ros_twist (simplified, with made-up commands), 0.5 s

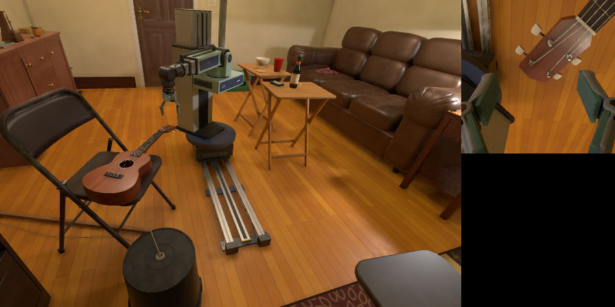R 75 -517 608, 0 0 -100, -51 -86 0, 80. Base. Camera 1009 -1390 1165, -41 72 -55, 84 54 7

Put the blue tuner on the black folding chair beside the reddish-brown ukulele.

twist: {linear: {x: 0.100, y: 0.045, z: 0.036}, angular: {x: 0.00, y: 0.00, z: 0.02}}
gripper: {position: 0.080}
cmd_vel: {linear: {x: 0.000, y: 0.000}, angular: {z: 0.000}}
